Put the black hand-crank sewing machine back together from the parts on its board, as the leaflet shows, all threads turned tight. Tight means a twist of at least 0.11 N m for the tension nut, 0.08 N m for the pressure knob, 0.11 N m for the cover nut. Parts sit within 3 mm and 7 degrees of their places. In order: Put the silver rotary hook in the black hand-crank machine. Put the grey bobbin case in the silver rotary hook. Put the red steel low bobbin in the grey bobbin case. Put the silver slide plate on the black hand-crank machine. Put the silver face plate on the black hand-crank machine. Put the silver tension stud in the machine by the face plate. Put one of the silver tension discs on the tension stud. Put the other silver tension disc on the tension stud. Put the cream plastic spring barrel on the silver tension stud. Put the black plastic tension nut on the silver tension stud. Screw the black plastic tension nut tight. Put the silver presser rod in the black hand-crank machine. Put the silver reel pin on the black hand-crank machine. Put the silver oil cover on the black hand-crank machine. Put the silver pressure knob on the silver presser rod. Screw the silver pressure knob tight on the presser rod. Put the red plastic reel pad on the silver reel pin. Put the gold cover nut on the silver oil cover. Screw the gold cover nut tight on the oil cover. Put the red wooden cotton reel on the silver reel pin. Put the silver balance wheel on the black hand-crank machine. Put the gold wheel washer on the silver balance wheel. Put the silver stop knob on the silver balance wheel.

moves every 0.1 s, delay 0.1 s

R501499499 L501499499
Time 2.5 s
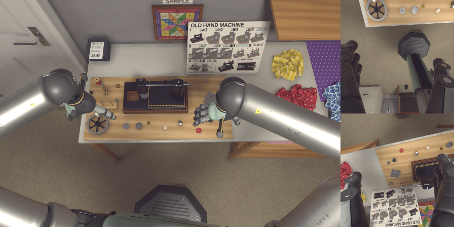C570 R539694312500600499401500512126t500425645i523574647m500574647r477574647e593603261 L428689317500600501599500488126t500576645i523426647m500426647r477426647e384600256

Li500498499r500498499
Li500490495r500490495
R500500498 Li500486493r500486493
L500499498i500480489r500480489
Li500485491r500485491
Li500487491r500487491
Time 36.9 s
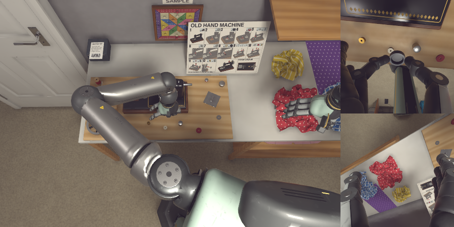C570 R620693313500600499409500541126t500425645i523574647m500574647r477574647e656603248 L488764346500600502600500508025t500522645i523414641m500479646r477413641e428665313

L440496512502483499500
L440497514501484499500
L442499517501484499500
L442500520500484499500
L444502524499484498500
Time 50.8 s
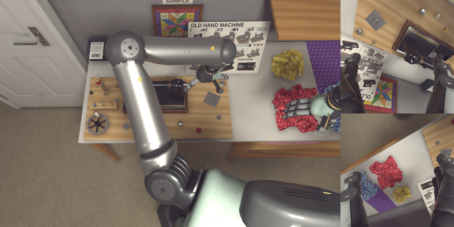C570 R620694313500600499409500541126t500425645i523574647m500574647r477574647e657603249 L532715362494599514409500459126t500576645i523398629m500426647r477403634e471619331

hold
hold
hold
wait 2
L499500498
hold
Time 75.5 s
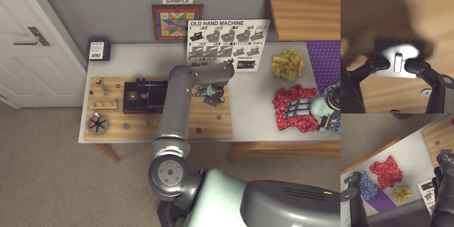C570 R620694313500600499409500541126t500425645i523574647m500574647r477574647e657603249 L556795378498600499590501456020t500520629i523399631m500482630r477400631e508678344

Lt500497500m500505500
L499502499
Lt500502501m500504501
L499502499t500502500m500500501
Lt500499500i500502502m500502499r500499499
Lt500497499i500506505m500504498r500503502
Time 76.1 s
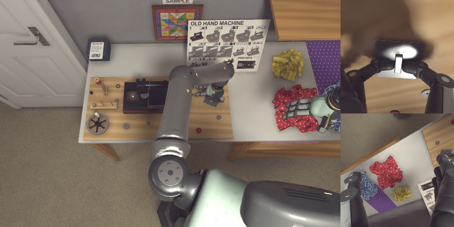C570 R620694312500600499409500541126t500425645i523574647m500574647r477574647e657603249 L556795378498600499590501456010t500517628i523397629m500489630r477400631e508678344

L500502498r500506505
Li500506505m500505498r500507505
Lt500497500i500506505r500506504
L500502498500500499500
Li500506505r500507505
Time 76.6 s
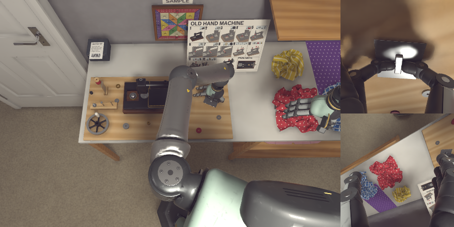C570 R620694312500600499409500541126t500425645i523574647m500574647r477574647e657603249 L556795378498600499590502456008t500516627i523403634m500490629r477405635e508678344

Li500508506
hold
hold
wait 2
L500494499
L500488498
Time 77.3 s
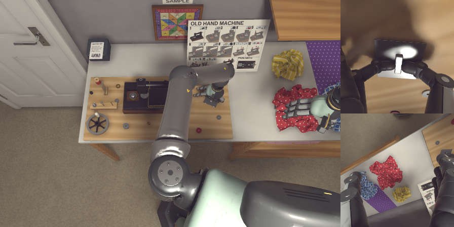C570 R620694312500600499409500541126t500425645i523574647m500574647r477574647e657603249 L556795378497600500590502456008t500515628i523405636m500490630r477406636e509678344

L500481499t500496499m500505498r500506504
L499474499500498500500
L498464496500488501500
L496458492500477502500
L493451488501468503500t500496498m500507497
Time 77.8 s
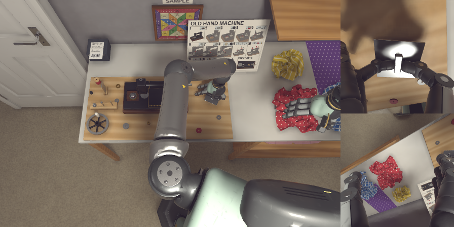C570 R620694313500600499409500541126t500425645i523574647m500574647r477574647e657603249 L555784378498600499593502463008t500515629i523411640m500489630r477413641e503671346

L490447485502463505500
L489448487502462505500e489469501
L488452492501462503500e492463499
L488457501501461501500e492463497
L489461509500461499500e491475497
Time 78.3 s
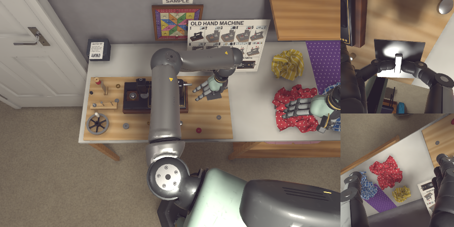C570 R620693313500600499409500541126t500425645i523574647m500574647r477574647e657603249 L550757372493600499596507528007t500515629i523411640m500490631r477414642e493655346

L489460517499461497500e489477496
L490459522500462496500e489477495
L492459522501465497500e494479495
L495462518500469498500e498481495
L497472510500476499500e500488497
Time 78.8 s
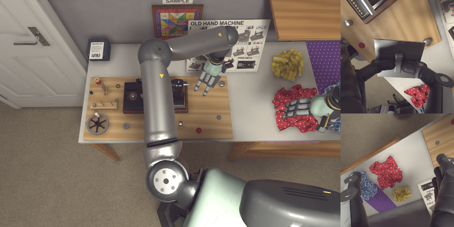C570 R620694313500600499409500541126t500425645i523574647m500574647r477574647e657603249 L545736381500600497554503584007t500515629i523411640m500490631r477414642e486642344

L499484502500484499500e500495499
L500492499500491500500
hold
hold
hold
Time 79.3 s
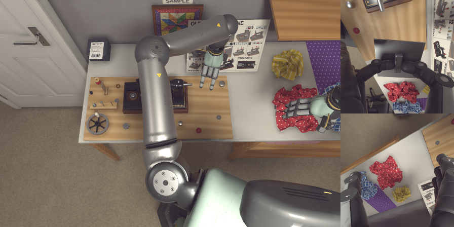C570 R620694313500600499409500541126t500425645i523574647m500574647r477574647e657603249 L544728384503600497529502596007t500515629i523411640m500490631r477414642e485638343

hold
hold
L500499498
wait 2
B500501501
B498507506
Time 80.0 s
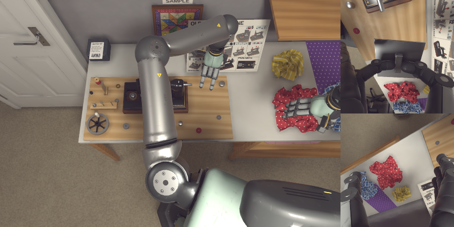C570 R620694313500600499409500541126t500425645i523574647m500574647r477574647e657603249 L544728384503600497530502595007t500515629i523411640m500490631r477414642e485638343

B495519517
B491532529
B488544539
B485552545
B484556549
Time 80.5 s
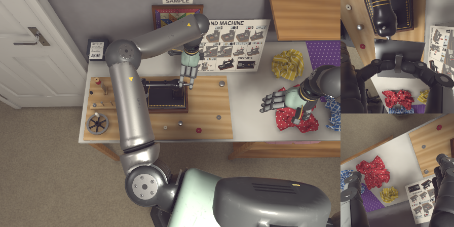C570 R596694322500600499405500532126t500425645i523574647m500574647r477574647e641602260 L513728385502600497520502598007t500515629i523411640m500490631r477414642e462638339

B483556550
B484554549
B486547543
B489539535
B493526523
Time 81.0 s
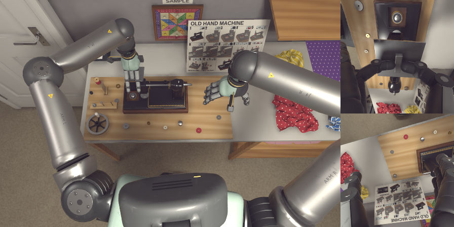C570 R546693332501600499401501515126t500425645i523574647m500574647r477574647e602603279 L454728380504600498503502600007t500515629i523411640m500490631r477414642e412638326

B497513512
hold
hold
hold
hold
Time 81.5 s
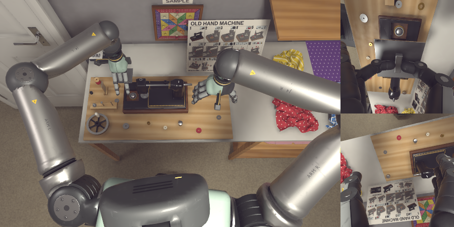C570 R539694333500600499401500512126t500425645i523574647m500574647r477574647e593603283 L446728378503600498500502600007t500515629i523411640m500490631r477414642e401638321

hold
hold
hold
hold
hold
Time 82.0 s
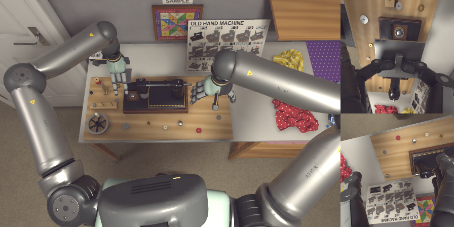C570 R537693333501600499401501512126t500425645i523574647m500574647r477574647e592603283 L444728378504600498500502600007t500515629i523411640m500490631r477414642e400638321

L500508496
L497520494
L496533495500500499500
L497542498499500499500
L498548499
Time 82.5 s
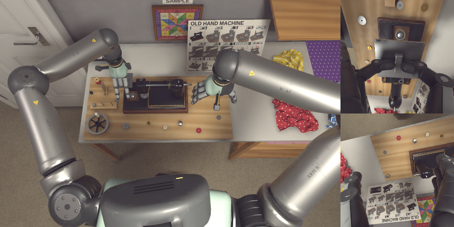C570 R538693333500600499401500512126t500425645i523574647m500574647r477574647e592603283 L443739377504600497500503600007t500515629i523411640m500490631r477414642e399642322

L500551499
L501551500
L503550499501500501500
L510542499502500501500e518523509
L517533500503501501500
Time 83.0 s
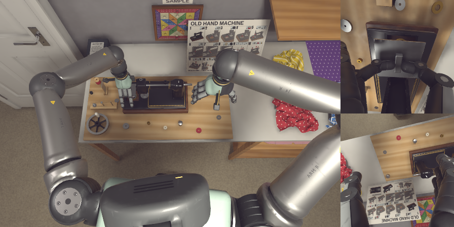C570 R538694333500600499401500512126t500425645i523574647m500574647r477574647e592603283 L444767378503600496500504600007t500515629i523411640m500490631r477414642e403658326

L513524500
L505517499
L501507500
hold
hold
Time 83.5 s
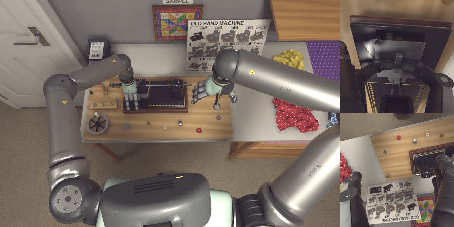C570 R538694333500600499401500512126t500425645i523574647m500574647r477574647e592602283 L448777379502600499501501600007t500515629i523411640m500490631r477414642e409665328

L500498498
Li500498499m500507496r500498499
hold
hold
Lr500498499
hold
hold
Lr500498499
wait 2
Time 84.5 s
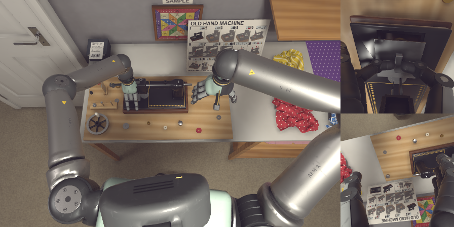C570 R538694333500600499401500512126t500425645i523574647m500574647r477574647e592602283 L448777378502600499501501600007t500515629i523411640m500490631r477411640e409665328

hold
hold
hold
L500498499
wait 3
L499499499
L497500499
L496501499501499501500
L496502499
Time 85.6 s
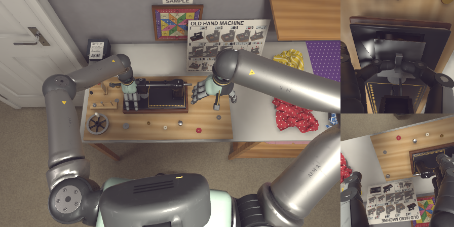C570 R538694333500600499401500512126t500425645i523574647m500574647r477574647e592602283 L447777379502600499501501600007t500515629i523411640m500490631r477410639e409665328

L496502498501499501500
L497502499
L499502499
L500502498
L500502498
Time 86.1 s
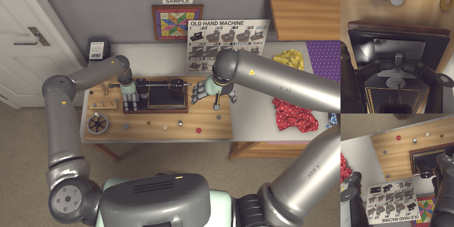C570 R538694333500600499401500512126t500425645i523574647m500574647r477574647e592602283 L446779379501600500500500600007t500515629i523411640m500490631r477410639e408666328

L500501499
L500501499
L500501499
L500501499
L500500499
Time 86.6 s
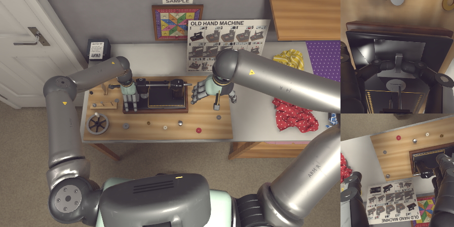C570 R538694333500600499401500512126t500425645i523574647m500574647r477574647e592602283 L445781379501600500500500600007t500515629i523411640m500490631r477410639e409667328

L500500498
L500501498
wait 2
L500501499t500497498m500505497r500499499
Lt500499499i500499500m500502499
Lt500501500m500500501r500499500
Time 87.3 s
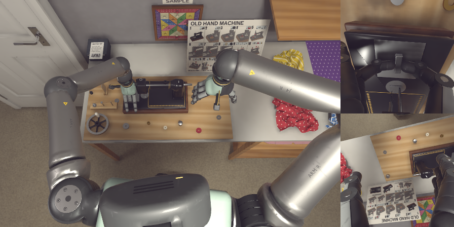C570 R538694333500600499401500512126t500425645i523574647m500574647r477574647e592602283 L445781379501600500500500600007t500515628i523411640m500490630r477410639e409668328

Lm500499500
Lt500501500i500500501r500501501
Lt500502500i500502501m500499500
Lt500504500i500501501m500497500
Lt500507502i500496497m500492501r500496497
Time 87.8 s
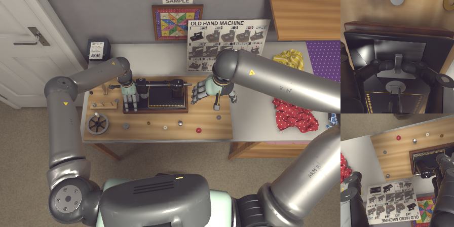C570 R538694333500600499401500512126t500425645i523574647m500574647r477574647e592602283 L445781379501600500500500600010t500516628i523410640m500488630r477410639e409668328

Lt500507502i500494496m500491501r500495496
Lt500506502i500489491m500492501
Lt500505502i500493495m500494501r500490492
hold
L500499499t500504501i500496497
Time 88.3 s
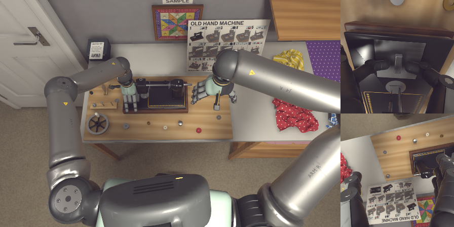C570 R538694333500600499401500512126t500425645i523574647m500574647r477574647e592602283 L445781379501600500500500600024t500521628i523405636m500480630r477407637e409668328

L500492498t500500501i500493494r500495495
L500485498t500496499i500495496m500503499r500498498
L500482499t500493498i500501500m500508497r500502502
L501483499i500506505r500505504
L501489499t500499501i500498498m500501501r500496497
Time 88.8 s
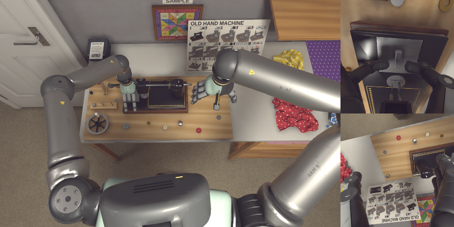C570 R538694333500600499401500512126t500425645i523574647m500574647r477574647e592602283 L445777379501600500499500600022t500520628i523400631m500481630r477401632e407665327

Lt500501501i500496497m500500501r500496496
Lt500502501i500495496m500497502r500494495
hold
L499499499500499500500t500499500m500500501r500499499
L494496501500493500500t500499500
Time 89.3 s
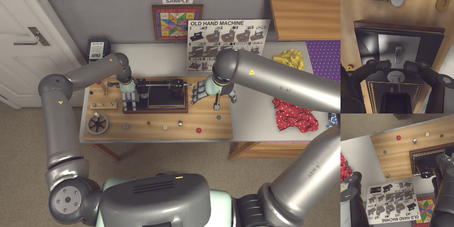C570 R538694333500600499401500512126t500425645i523574647m500574647r477574647e592602283 L445774379501600500499500600019t500519629i523398630m500483630r477397629e407663327

L487494503501486500500m500501500
L480492505501477500500
L474491506500471501500
L470490507500467501500
L468490507500466500500
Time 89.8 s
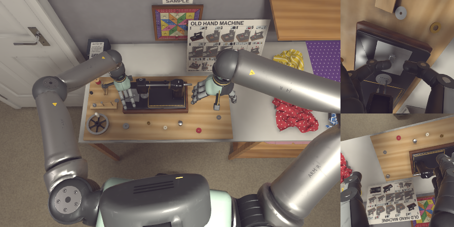C570 R538694333500600499401500512126t500425645i523574647m500574647r477574647e592602283 L437771381501600501468499595018t500519629i523398630m500483631r477398629e402664325

L466490508500465500500
L465491510500464500500
L464490511500464500500e496501499
L462488512500464500500e498500500
L466486511500465501500e502500502
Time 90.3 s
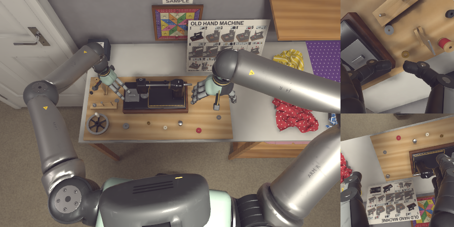C570 R538694333500600499401500512126t500425645i523574647m500574647r477574647e592603283 L419767387501600501416500554018t500519629i523398630m500483631r477398629e395665322

L471486510500466501500
L482495506500473501500
L492505502500480500500
L499513499500490500500
L500514498
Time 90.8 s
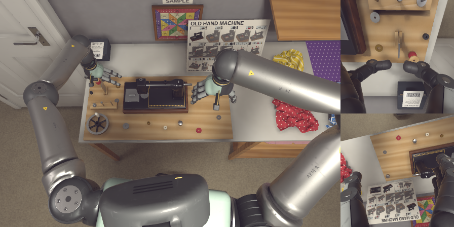C570 R538693333500600499401500512126t500425645i523574647m500574647r477574647e592603283 L406764392500600501400500503018t500519629i523398630m500483631r477398629e395666322

L501509499
hold
hold
hold
hold
L501504497501499500500
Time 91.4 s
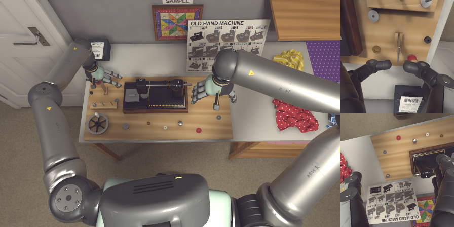C570 R538694333500600499401500512126t500425645i523574647m500574647r477574647e592603283 L406768392500600501400500501018t500519629i523398630m500483631r477398629e397669322

L501509496
L500512496501500501500
L500512498
L501511498
L501509498
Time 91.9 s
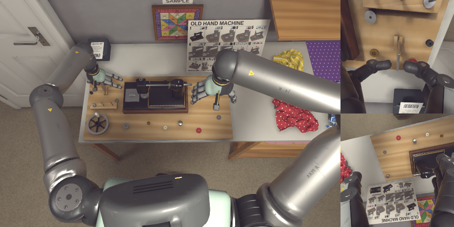C570 R538693333500600499401500512126t500425645i523574647m500574647r477574647e592603283 L405774391499600502400499500018t500519629i523398630m500483631r477398629e396671322

L501505498
hold
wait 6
Lt500497500m500504500
L502498498t500495500m500505500
Lm500505500
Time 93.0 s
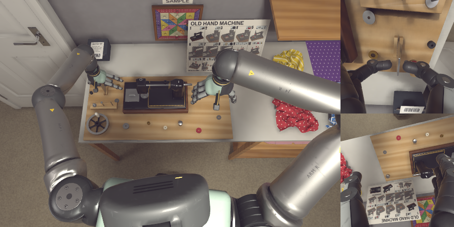C570 R538694333500600499401500512126t500425645i523574647m500574647r477574647e592603283 L406776391499600502400499500015t500517629i523398630m500485631r477398629e397673322

L501499498t500496500m500505500
Lt500497500m500505500
Lt500497500m500505500
Lt500496500m500505500
Lt500496500m500505500
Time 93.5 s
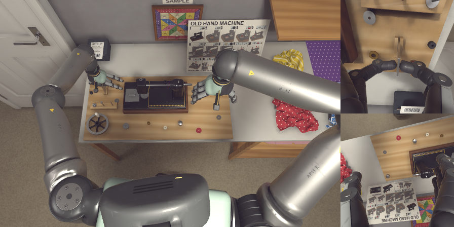C570 R538694333500600499401500512126t500425645i523574647m500574647r477574647e592603283 L406776391499600502400499500003t500512629i523398630m500492631r477398629e397673322

Lt500500499m500501500
Lt500498497i500501500m500505496r500502501
Lt500495496i500503503m500510493r500506505
Lt500492495i500506505m500513491r500506505
Li500507505r500506505
Lt500492495i500507505m500512492r500506505
